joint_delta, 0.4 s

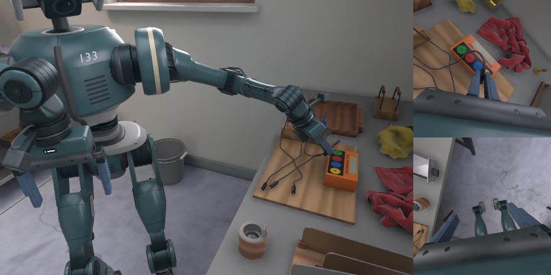R joints 112 10 -100 91 -68 84 -102, 416 28 260, 0 0 -100, 0 -100 0, 110. L joints -47 50 55 113 31 -81 -104, 246 678 125, 18 61 -78, 98 -10 15, 10. Torso joints 364. Base. Camera 846 190 598, -84 17 -52, 23 97 -4

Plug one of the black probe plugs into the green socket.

L493335501479207802403490 B500500500
